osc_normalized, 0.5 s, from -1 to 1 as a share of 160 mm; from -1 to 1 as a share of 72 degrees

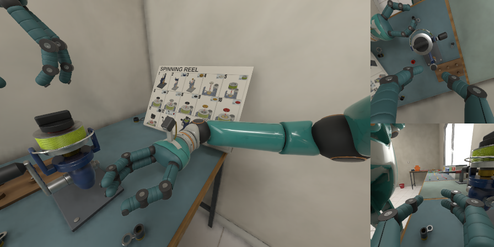R 331 -88 95, -15 99 0, 99 15 0, 34, tips 0 -27 145, 12 25 147, -12 25 146. L 496 -34 255, 0 -1 -100, 24 97 -1, 47, tips 0 27 145, 12 -25 146, -12 -48 147. Base. Head -46 26. Camera 173 -66 273, 63 -65 -43, -72 -70 0

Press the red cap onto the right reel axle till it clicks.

[-0.077, 0.187, -0.003, 0.000, 0.001, 0.070, 0.46, 0.000, 0.000, 0.000, 0.000, 0.000, 0.000, 0.000, 0.000, 0.000, 0.000, 0.000, 0.000, 0.000, 0.000, 0.000, 0.26, 0.000, 0.000, 0.000, 0.000, 0.000, 0.000, 0.000, 0.000, 0.000, 0.116, -0.016, -0.070, 0.000, 0.000]
